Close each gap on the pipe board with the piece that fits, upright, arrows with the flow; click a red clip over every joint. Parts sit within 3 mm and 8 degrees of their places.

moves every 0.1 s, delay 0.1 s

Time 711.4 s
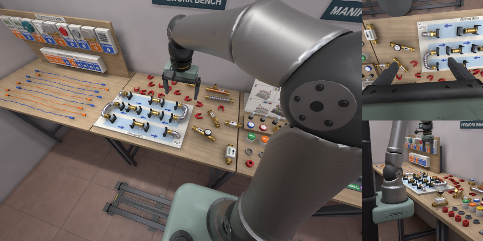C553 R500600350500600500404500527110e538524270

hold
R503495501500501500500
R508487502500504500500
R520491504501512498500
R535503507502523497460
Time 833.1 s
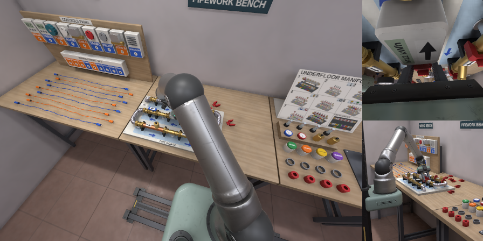C553 R514665366563576482528499596039e502562311

R500500500500500502509
hold
R499500500
hold
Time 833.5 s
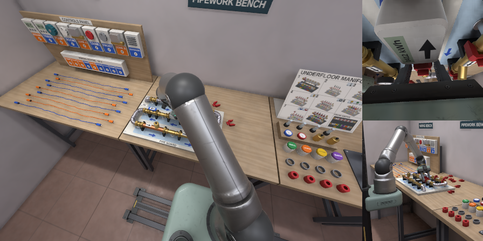C553 R514665366562577482528500596048e503562311

hold
hold
R500493500
R500484500
R502475500
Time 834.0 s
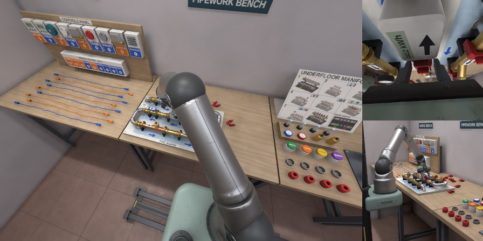C553 R514662366562577482528500596048e503561311

R505470501500499500504
R517469501500496501500
R531471502500494503500
R545481503500491504500
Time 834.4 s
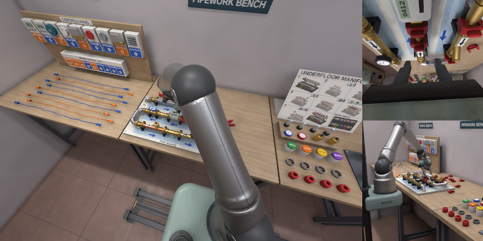C553 R520650366561578485524500597052e507553306

R554494504500490504500
R557504504500490504500
R558510504501491504500
R556515503501491504500
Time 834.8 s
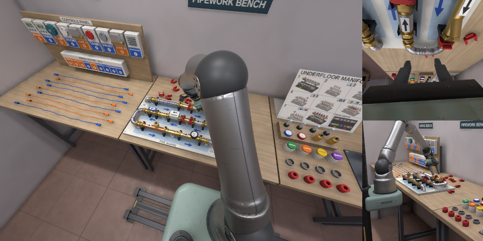C553 R544648368557582494509501600052e519544302

R555519503500491503500
R554522504500491503500
R551523504500490504500e527503510
R542521502501491504500e525503509
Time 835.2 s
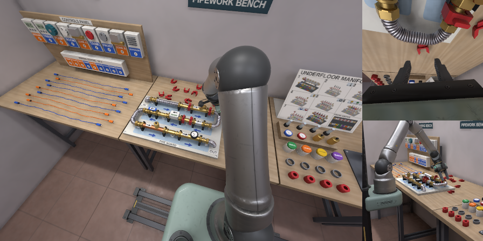C553 R568657369553585502495501600052e529543304

R530517502501493503500
R514510501500496502500
hold
hold
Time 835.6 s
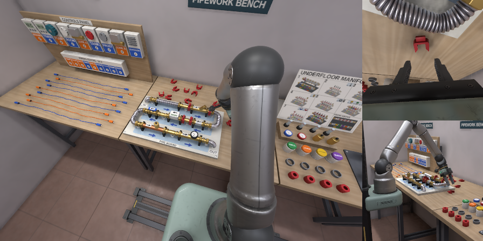C553 R579663370549587506486500599052e537544307

hold
R501513500
R501525500
R500529501
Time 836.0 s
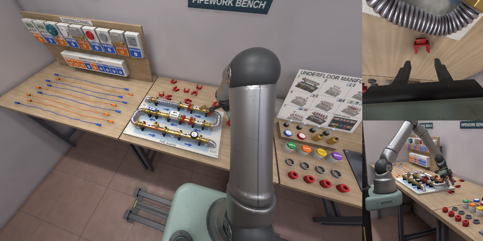C553 R579667370549587506486500599052e537545309

R499525500
R500519500
R500513500
hold
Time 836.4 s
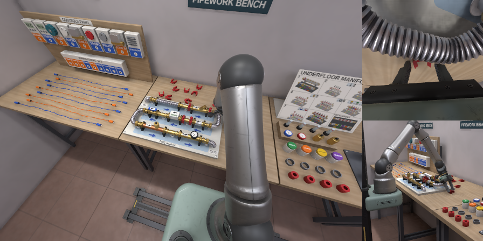C553 R579677370549587506487500599052e535552315

R499502500
hold
R500500500500500500460
R500500500500500500460
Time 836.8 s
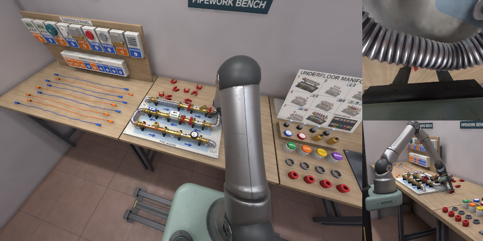C553 R579678370549587506486500599052e534553316

R500500500500500500460
R500500500500500500490
R500500500500500500490
R500500500500500500490
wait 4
R500491500
R499480499
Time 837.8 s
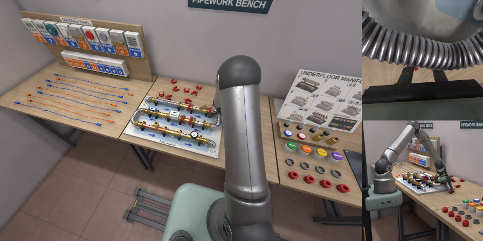C553 R579677370549587506486500599039e534553316

R494470495501501506500
R487465490501503513500
R479467482501505523500
R470471477502506532500
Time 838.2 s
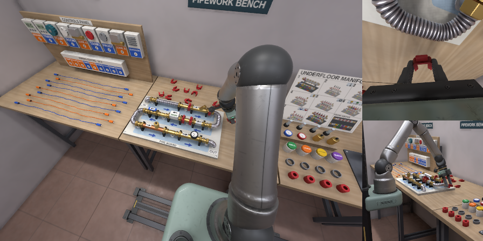C553 R575664367537593506490497599039e540543307

R465475474503507535500
R461479472502507535500
R459484471502507534500
R459488470502507534500
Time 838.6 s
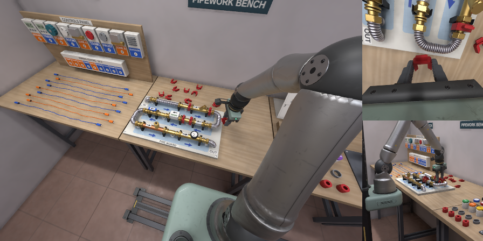C553 R559654355488599509503492600039e559532288

R458493469502507535500e537500477
R458496469502507535500e544507483
R460500471503507536500e554517490
R464504474503507536500
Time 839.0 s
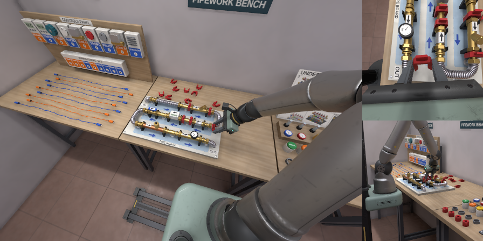C553 R541651342442580516518494598039e574531278

R474506481502506530500
R483505488502505522500
R491504494501503513500
hold
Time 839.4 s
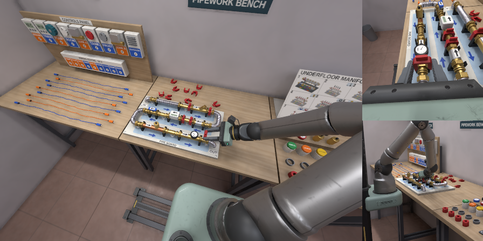C553 R530653334417551524528500596039e599545277

R499500500
hold
R500502500
R500513500
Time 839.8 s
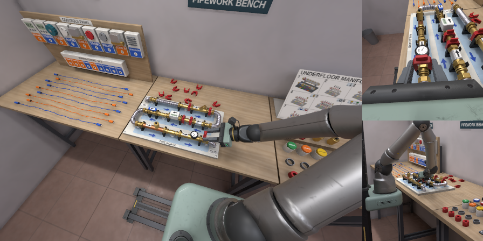C553 R530653334417550524528500596039e602547278

R500523500
R500523500
R500519499
R500515500500500500500
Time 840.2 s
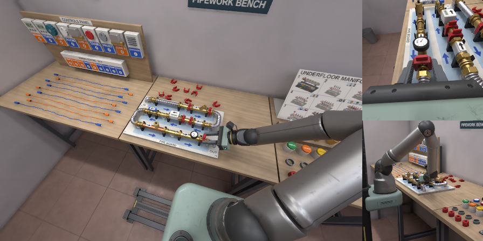C553 R530662334417549524528500596039e608555282

R500512500
R500511500
R500514500
R500514500
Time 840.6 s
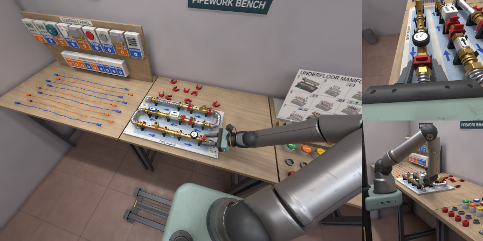C553 R530665334415547525528500596039e611561284

R500513500
R500507501
R500502501
R500501500
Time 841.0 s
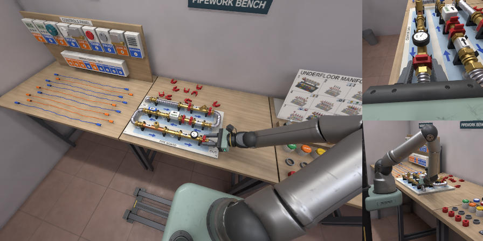C553 R530665334415547524528500596039e612561284

hold
hold
R500501500500500498510
R500501500500500498509
hold
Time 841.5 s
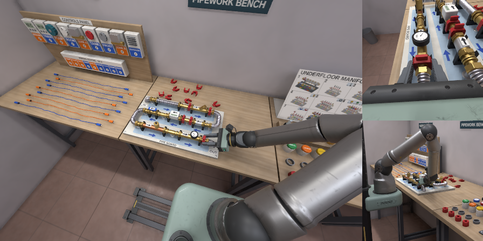C553 R530665334416548525528500596047e611560283

hold
hold
hold
R500492500
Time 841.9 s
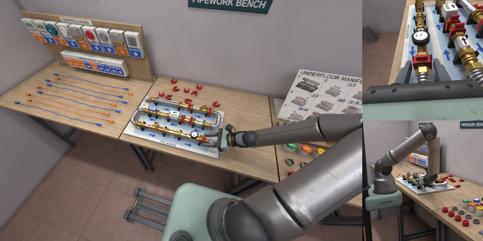C553 R530666334417549524528500596048e611560284

R500483501
R499475502
R499470506500498498504
R499470517503494492500
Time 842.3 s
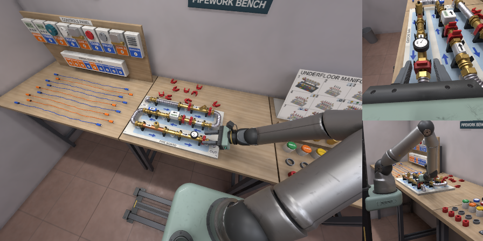C553 R530659334417550524528500596048e606553281

R498474530506490486500
R498480542509486480500
R498486550510484476500
R497491556511483475500
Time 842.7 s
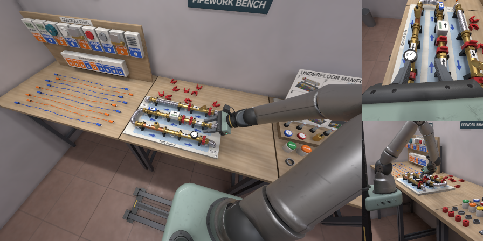C553 R529647347425564517512487598052e586538282

R497496558511484475500
R498501560510485476500
R498504561509485477500
R498507561509486478500
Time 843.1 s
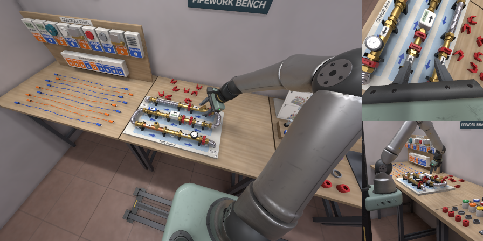C553 R528645372450586513479473594052e569538294

R498509560510486478500
R498512560510486477500
R498515561510485477500
R498518560510485477500e466537536
